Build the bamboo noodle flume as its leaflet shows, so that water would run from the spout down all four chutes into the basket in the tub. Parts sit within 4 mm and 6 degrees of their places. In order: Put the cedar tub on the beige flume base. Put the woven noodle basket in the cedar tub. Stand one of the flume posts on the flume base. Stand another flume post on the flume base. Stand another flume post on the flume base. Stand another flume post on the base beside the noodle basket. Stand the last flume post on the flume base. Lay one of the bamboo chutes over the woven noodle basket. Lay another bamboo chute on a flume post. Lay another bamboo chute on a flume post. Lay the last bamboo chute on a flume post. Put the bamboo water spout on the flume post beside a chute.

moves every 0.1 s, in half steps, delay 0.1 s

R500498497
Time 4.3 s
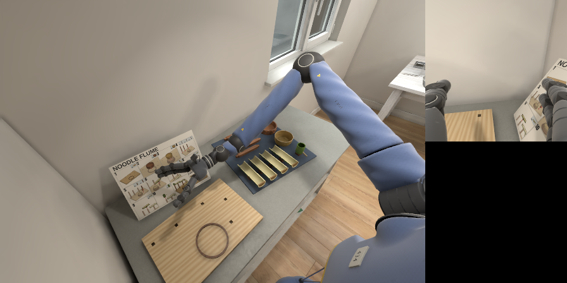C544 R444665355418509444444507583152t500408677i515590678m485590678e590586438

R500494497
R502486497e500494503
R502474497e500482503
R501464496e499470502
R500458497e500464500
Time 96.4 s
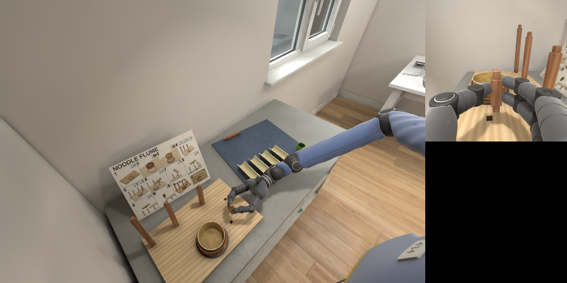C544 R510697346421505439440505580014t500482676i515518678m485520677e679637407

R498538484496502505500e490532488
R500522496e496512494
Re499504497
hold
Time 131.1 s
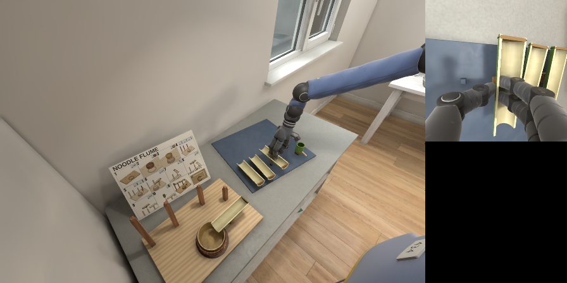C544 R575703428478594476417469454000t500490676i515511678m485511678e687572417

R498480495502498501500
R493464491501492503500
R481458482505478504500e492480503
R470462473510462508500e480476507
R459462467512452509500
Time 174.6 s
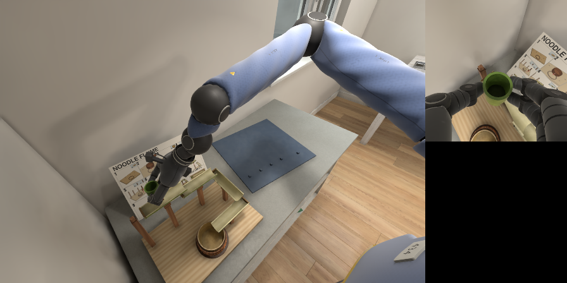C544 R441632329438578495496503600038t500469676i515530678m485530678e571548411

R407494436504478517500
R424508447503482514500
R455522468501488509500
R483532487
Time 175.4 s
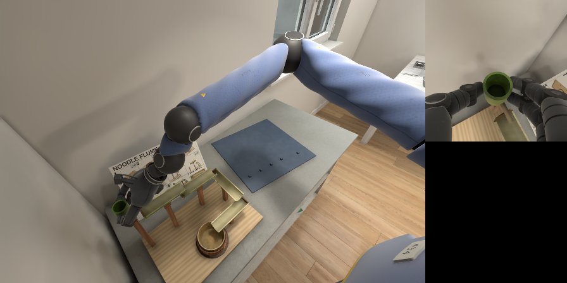C544 R422636317431571486480499598038t500469676i515530678m485530678e556558405

hold
hold
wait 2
R503500499
R504500500
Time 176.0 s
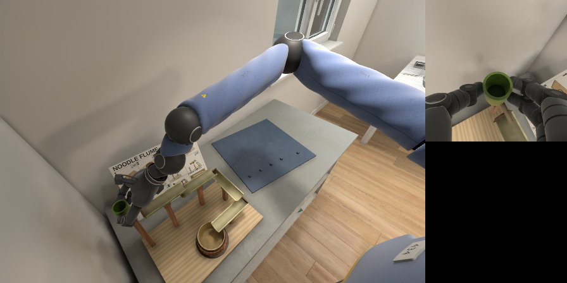C544 R422637317431571487480499598038t500469676i515530678m485530678e557558405

hold
hold
hold
R501508496
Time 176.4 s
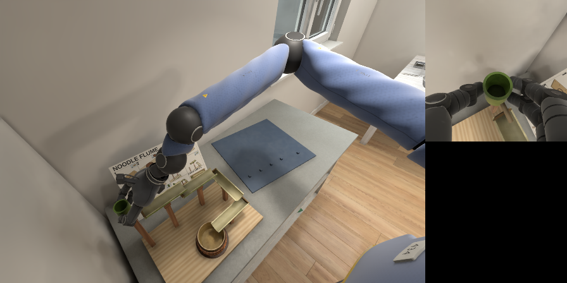C544 R423637317431571487480499598038t500469676i515530678m485530678e557559405

R503516499501502498500
R502516501
R501510498500500500500
R499510497
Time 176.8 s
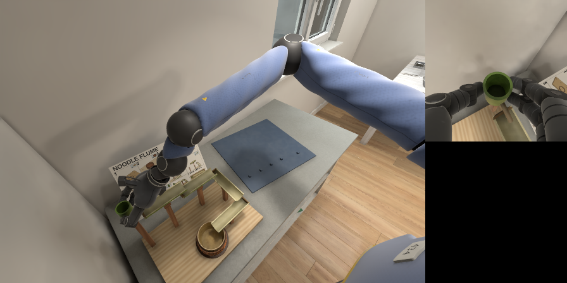C544 R423640318431572487481499598038t500469676i515530678m485530678e557560405

R499508497
hold
hold
hold
R500506496
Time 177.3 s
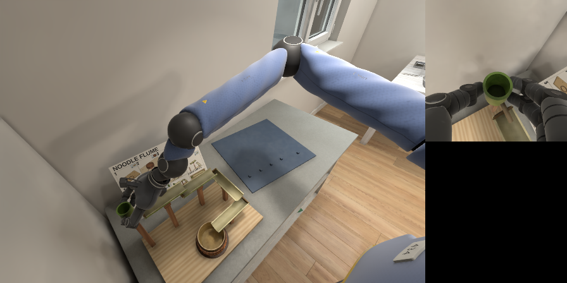C544 R423642318431571487480499598038t500469676i515530678m485530678e557562406

R499512497
R499514497
R501512498
hold
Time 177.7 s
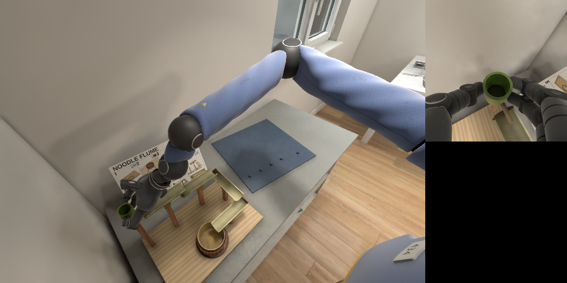C544 R423644318431571487480499598038t500469676i515530678m485530678e557563406

R501502496
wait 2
Rt500511497i500490498m500491498
Rt500504499i500497499m500497499
Rt500499500i500501500m500501500
Rt500498500i500502500m500502500
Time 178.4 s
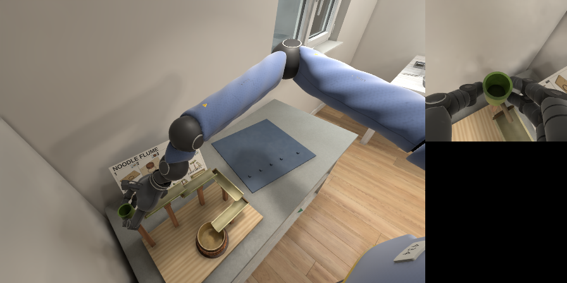C544 R423644318431571487480499598039t500469676i515530678m485531678e557564406

Rt500497500i500503500m500503500
Rt500496500i500504500m500504500
Rt500492500i500507500m500507500
Rt500494500
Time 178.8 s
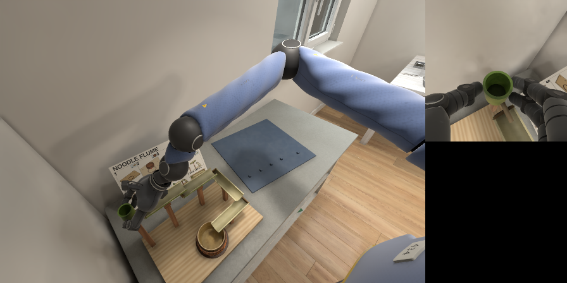C544 R423645318431571487480499598047t500464676i515534678m485535678e557564406

hold
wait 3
R501496498
R509484499
R517470500
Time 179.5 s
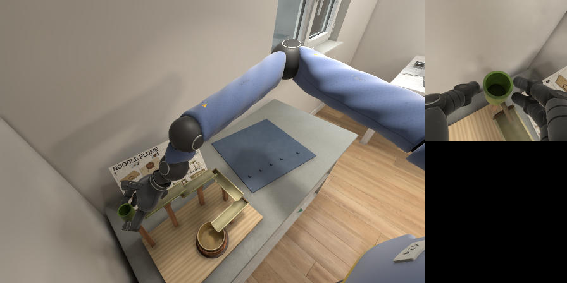C544 R423645318431571487480499598057t500460676i515539678m485539678e557564406

R523458500
R528452500
R532450501e530464511
R536452501e531460510
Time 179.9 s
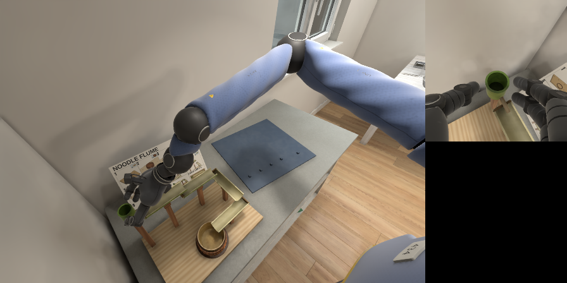C544 R429636319431571487480499598057t500460676i515539678m485539678e563556408

R544452498e532466510
R552456494e537472514
R561458491
R567460487
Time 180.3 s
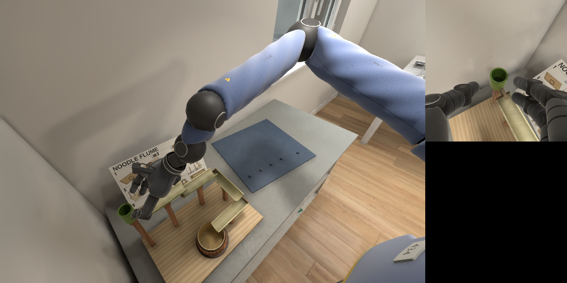C544 R437627319431571487480499598057t500460676i515539678m485539678e568550410

R570460486
R570462486
R556470487
R538478489
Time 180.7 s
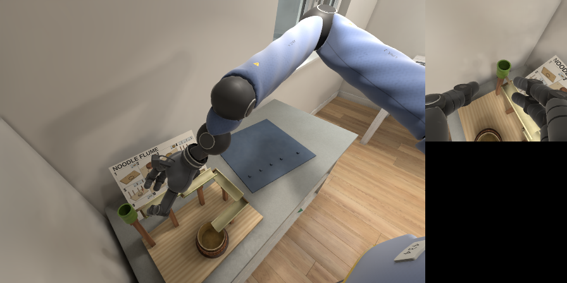C544 R452619317431571487481499598057t500460676i515539678m485539678e577543412

R517490494
R504496495
hold
hold
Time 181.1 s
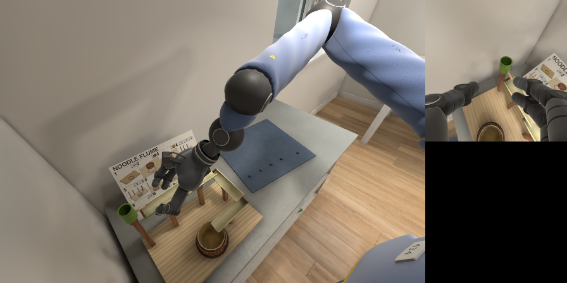C544 R457617316431571487480499598057t500460676i515539678m485539678e580541413

hold
R501498496
R501498496
hold
hold
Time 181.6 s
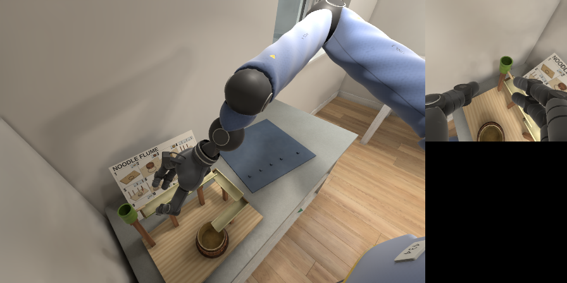C544 R458616316431571487480499598057t500460676i515539678m485539678e580540413

R500498496
hold
hold
hold
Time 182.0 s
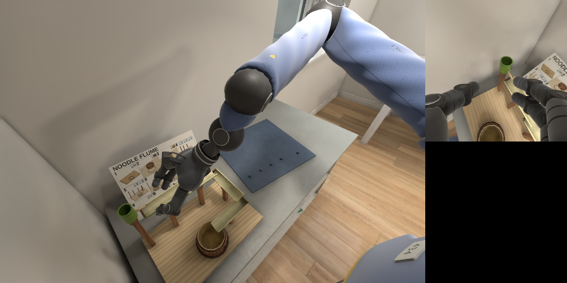C544 R458616316431572487480499598057t500460676i515539678m485539678e580540413

hold
hold
hold
hold
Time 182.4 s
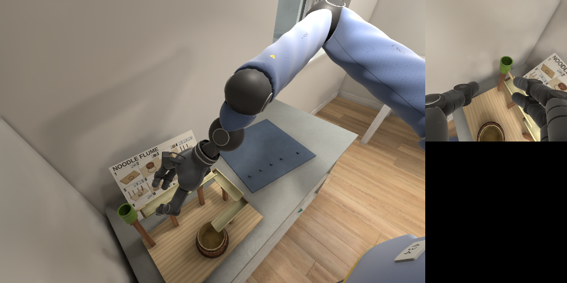C544 R458616316431572487480499598057t500460676i515539678m485539678e580540413

done
